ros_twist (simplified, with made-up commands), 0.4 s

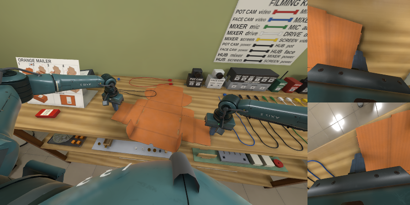R 448 -224 17, -1 -6 -100, 8 99 -6, 0. L 498 352 18, 0 7 -100, 8 99 7, 0. Base. Head 12 44. Camera 109 18 509, 70 15 -70, 21 -98 0

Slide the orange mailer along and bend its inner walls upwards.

right_twist: {linear: {x: 0.023, y: -0.149, z: 0.000}, angular: {x: 0.02, y: -0.01, z: 0.12}}
right_gripper: {position: 0.000}
left_twist: {linear: {x: -0.045, y: -0.145, z: 0.001}, angular: {x: 0.00, y: -0.01, z: 0.11}}
left_gripper: {position: 0.000}
cmd_vel: {linear: {x: 0.000, y: 0.000}, angular: {z: 0.000}}
head: {pan: 0.00, tilt: 0.00}
